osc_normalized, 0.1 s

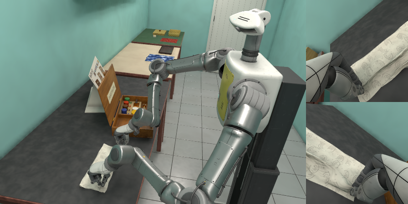R 601 -21 33, 1 0 -100, 99 -11 1, 0, tips 17 40 135, 18 54 135, 7 49 68, -11 47 60. L 631 254 34, 0 0 -100, -99 11 0, 0, tips 17 -40 135, 18 -55 135, 7 -48 68, -11 -46 60. Base. Camera 345 1015 868, 8 -88 -46, -99 -12 6

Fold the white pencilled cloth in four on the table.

[0.004, 0.001, -0.020, 0.000, 0.000, 0.000, 0.99, 0.000, 0.000, 0.000, 0.000, 0.000, 0.000, 0.000, 0.000, 0.000, 0.000, 0.000, 0.000, 0.000, 0.000, -0.018, 0.000, 0.000, 0.000, 0.99, 0.000, 0.000, 0.000, 0.000, 0.000, 0.000, 0.000, 0.000, 0.000, 0.000, 0.000, 0.000, 0.000, 0.000, 0.000]
